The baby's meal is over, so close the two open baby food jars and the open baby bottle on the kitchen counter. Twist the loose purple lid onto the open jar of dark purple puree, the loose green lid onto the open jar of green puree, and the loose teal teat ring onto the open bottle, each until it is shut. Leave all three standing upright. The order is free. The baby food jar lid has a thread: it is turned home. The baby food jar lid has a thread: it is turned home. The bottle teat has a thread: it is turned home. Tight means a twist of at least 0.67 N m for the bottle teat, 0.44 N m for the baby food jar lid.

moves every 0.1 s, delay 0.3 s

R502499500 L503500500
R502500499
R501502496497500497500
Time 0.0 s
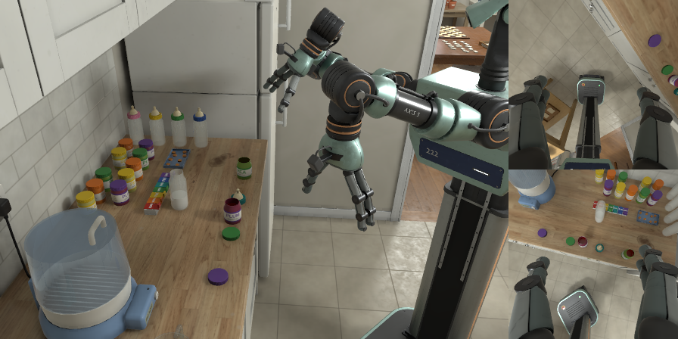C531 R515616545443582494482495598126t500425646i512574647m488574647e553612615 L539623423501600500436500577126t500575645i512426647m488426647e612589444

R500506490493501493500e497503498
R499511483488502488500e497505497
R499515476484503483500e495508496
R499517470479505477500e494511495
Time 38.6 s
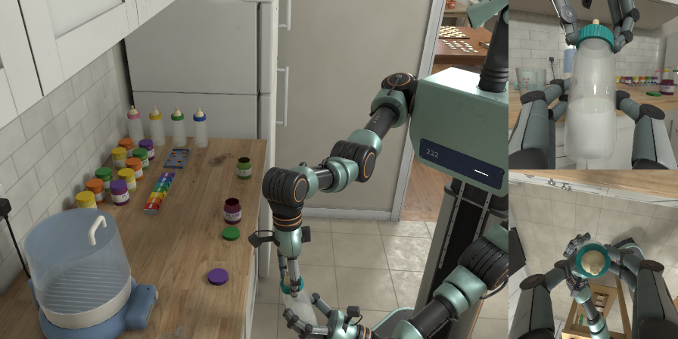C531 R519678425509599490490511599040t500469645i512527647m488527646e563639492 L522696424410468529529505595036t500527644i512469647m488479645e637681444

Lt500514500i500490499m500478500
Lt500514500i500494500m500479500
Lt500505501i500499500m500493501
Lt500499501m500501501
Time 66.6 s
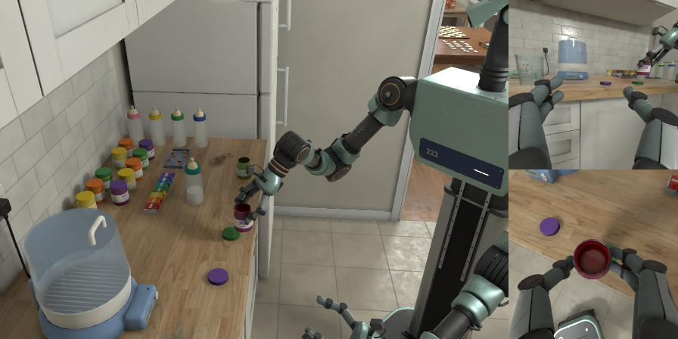C531 R494688499443577473458501591046t500467645i512530646m488530646e567686570 L535703422410474536537502593089t500554645i512448647m488448647e648688444

R525502436499473500500
R524503435499474500500
R524505434498473500500
R524506436498474500500
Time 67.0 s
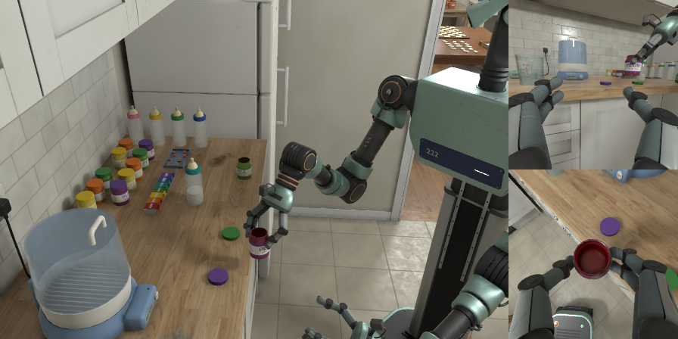C531 R504687472458577451427504568046t500467645i512530646m488530646e574691545 L535703422410474536537502593089t500554645i512448647m488448647e648688444

R522507442498476500500
R519507451498480500500
R513506467498486500500
R508503480499491500500
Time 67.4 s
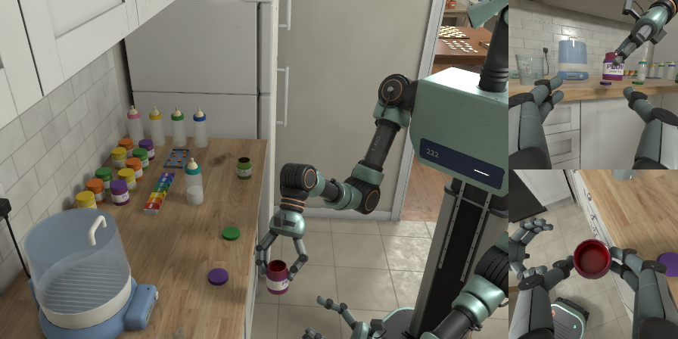C531 R515690443480576438407505536046t500467645i512530646m488530646e579687525 L535703422410474536537502593089t500554645i512448647m488448647e648688444

R504501492
R502499499499499500500
hold
hold
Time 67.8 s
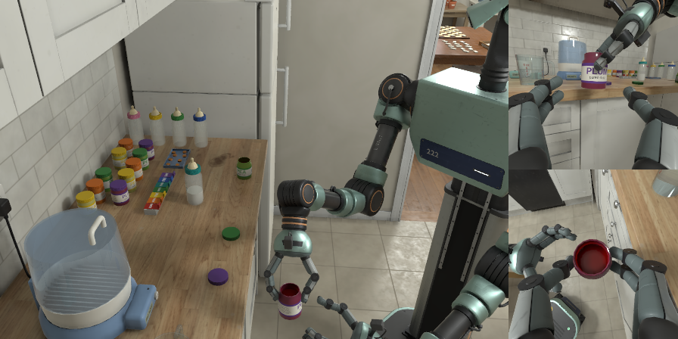C531 R520693430492575434402505518046t500467645i512530646m488530646e580682516 L535703422410474536537502593089t500554645i512448647m488448647e648688444

hold
hold
R500499501
R500499502
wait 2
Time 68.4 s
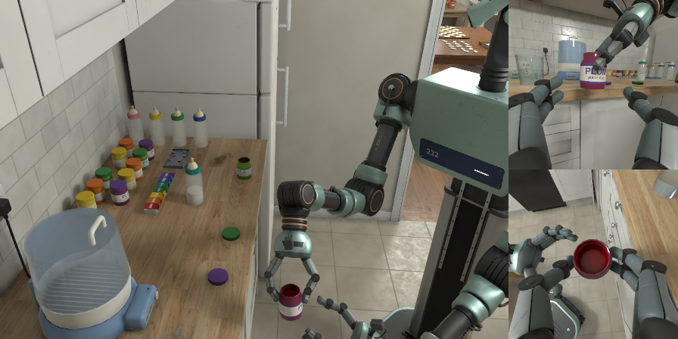C531 R520693430492575434402505518046t500467645i512530646m488530646e580682516 L535703422410474536537502593089t500554645i512448647m488448647e648688444

R501499501
hold
L499498502t500493500i500504499m500505500
L496497503
L490495506i500504500m500505500
